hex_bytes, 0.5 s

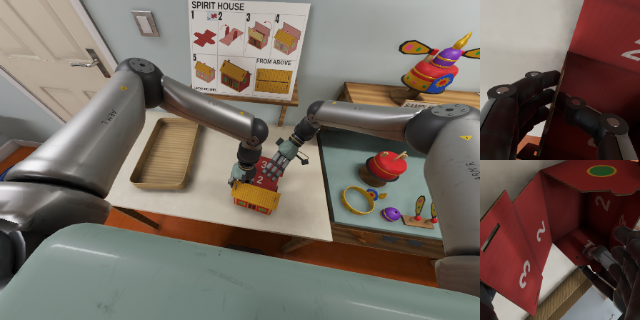R 133 595 367, -57 73 -39, -25 -60 -76, 112, tips 0 -66 145, 23 64 147, 0 64 146, -23 64 147. L 4 626 316, -11 99 1, 99 11 -13, 0, tips 0 1 140, 23 -8 146, 0 -12 148, -23 -17 145. Base. Camera 702, 0 82 57, 100 0 0

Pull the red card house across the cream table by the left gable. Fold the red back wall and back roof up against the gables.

821A1483D9AD8027411D8800800800800800800800800800800800800800800800800800800FF4800800800800800800800800800800800800800800800
